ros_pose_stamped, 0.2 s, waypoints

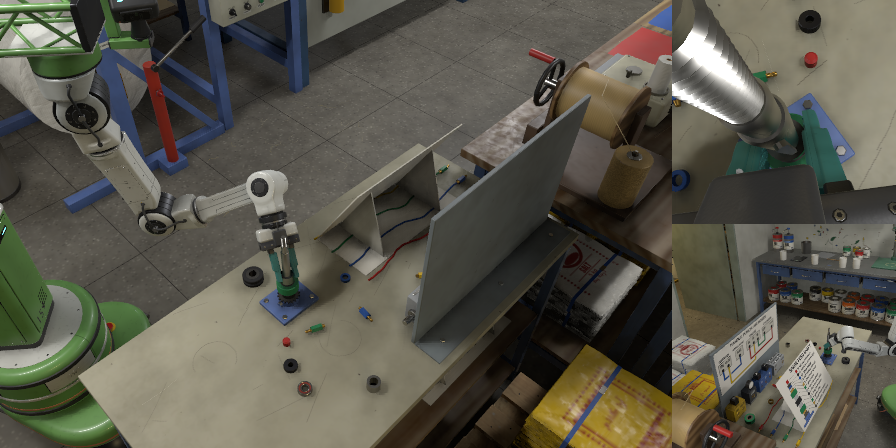R 751 -209 114, 18 -65 -74, -96 -27 0, 31. Base. Camera 792 -1134 1231, 6 70 -72, 100 -8 0
pose: {position: {x: 0.7506, y: -0.2092, z: 0.1135}, orientation: {x: 0.743, y: -0.564, z: 0.286, w: 0.219}}
gripper: {position: 0.0314}
base: {forward: 0.0000, left: 0.0000, turn_left: 0.000}

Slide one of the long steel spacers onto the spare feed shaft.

pose: {position: {x: 0.7507, y: -0.2092, z: 0.1092}, orientation: {x: 0.743, y: -0.564, z: 0.287, w: 0.218}}
gripper: {position: 0.0474}
base: {forward: -0.0001, left: -0.0003, turn_left: 0.000}
